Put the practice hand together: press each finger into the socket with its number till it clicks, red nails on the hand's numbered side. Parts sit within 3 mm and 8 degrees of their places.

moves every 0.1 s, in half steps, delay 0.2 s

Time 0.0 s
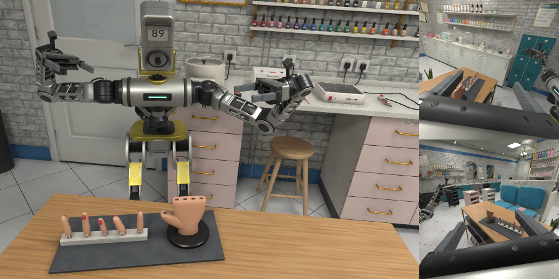C527 R392573507576507435437480425110e324621586 L531576477407507463463507593110e568625545

hold
R500496500 L500496500
R500486500e500486500 L500486500e500486500
R500472500e502472501 L500472500e500472500
R500460500e502460501 L500460500e500460500
R500452500e500452497 L500452500e500452497
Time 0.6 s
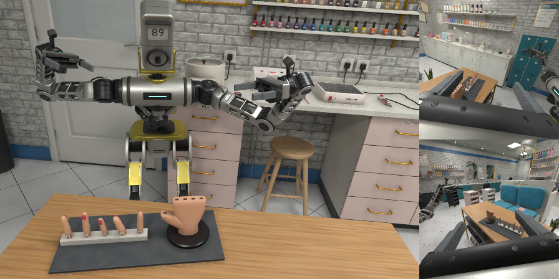C527 R392569507576507435437480425110e324618585 L531573477407507463463507593110e568622545

R500446500e497448495 L500446500e500448497
R500450500e498454496 L500452500e500454497
R500456500e498456499 L500456500e500456500
R500458500e500458500 L500458500e500458500
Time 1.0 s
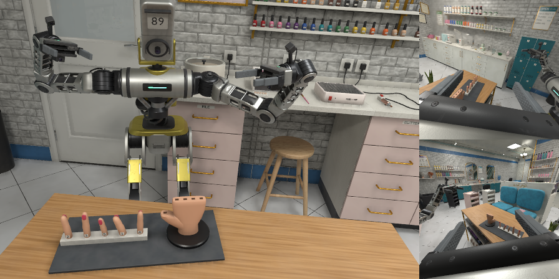C527 R392557507576507435437480425110e324607585 L531561477407507463463507593110e568611545

R500460500e502460501 L500458500e500458500
R500458500e500456500 L500456500e500456500
R500460500e500460500 L500460500e500460500
R500460500e500460500 L500460500e500462500
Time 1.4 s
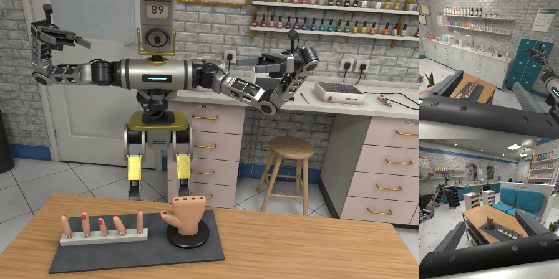C527 R392548507576507435437480425110e324598585 L531551477407507463463507593110e568602544

R500462500e500462500 L500464500e500462500
R500466500e502464504 L500466500e500464503
R500474500e505468510 L500474500e502468507
R500486500 L500486500
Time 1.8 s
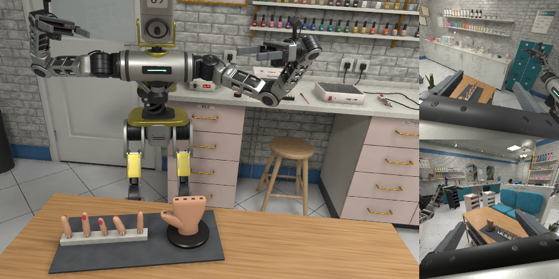C527 R392540507576507435437480425110e324589585 L531543477407507463463507593110e568594545

hold
hold
hold
hold
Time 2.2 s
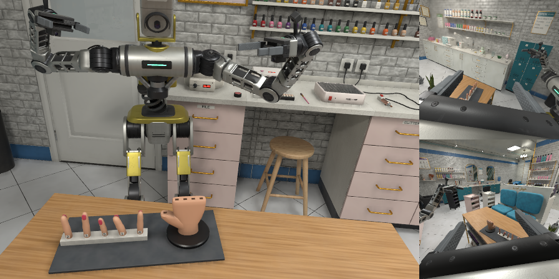C527 R392539507576507435437480425110e324587586 L531543477407507463463507593110e569592545

hold
B502500505
B506500517
B511500532
R503500497 L503500500 B516501546
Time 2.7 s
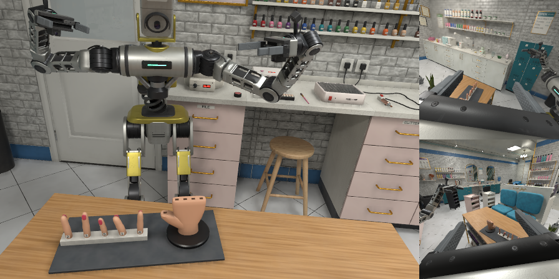C527 R392539506576507436438480424110e324587582 L532542478408507462462507592110e569591547

L504500501 B520501557
B523501565
B525501570
B525502572
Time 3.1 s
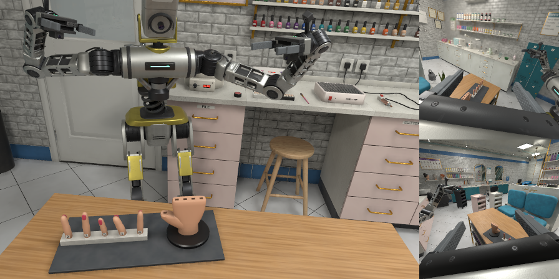C527 R409539489586507450452480414110e328587554 L551542486416507446447507584110e576591560

R503500500 B524502570
B522502564
B520501555
B516500544
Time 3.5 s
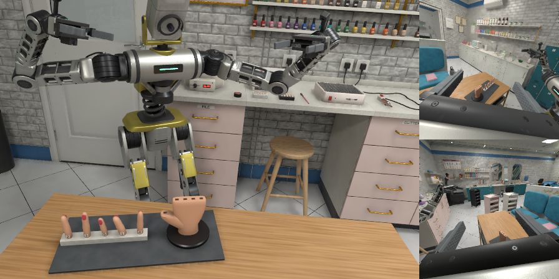C527 R433539473595507470471480406110e340587519 L573542500429507430430507571110e581591577

R497500500 B511500531
R496498502 L497498500 B505500516
R496498502 L496498499
hold
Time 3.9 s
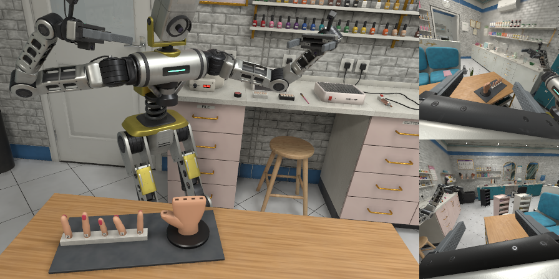C527 R445539467598507479481480404110e348587503 L582542507437507423423507564110e582591585

L498500499
R500500500
hold
hold
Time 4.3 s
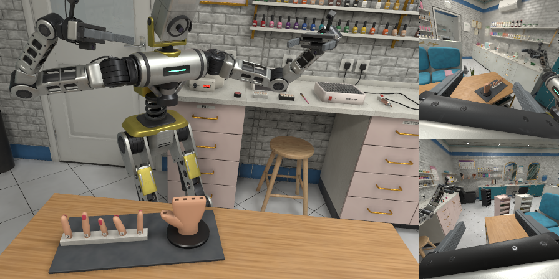C527 R445539467597507479481480404110e348587504 L581542507436507423423507564110e582591585

R501506490502504501460
R504516477505508504500
R507532458509514505500
R507546440512520508500
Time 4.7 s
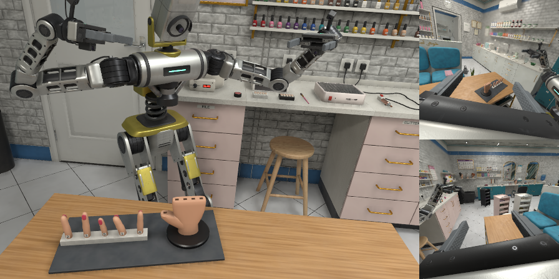C527 R445540465597509476478481404070e347586504 L581542507436507423423507564110e582591585

R509558428513524509500
R512566425515526510500
R513574424515526510500
R513578427515526510500e502450491
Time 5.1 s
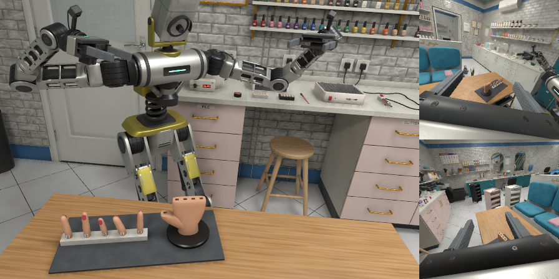C527 R447553450591518462463489408070e346580507 L581542507436507423423507564110e582591585

R513586430515528510500e506444484
R515590434515528510500e509440474
R517590446515524510500e514446462
R518590455515524510500e515478446
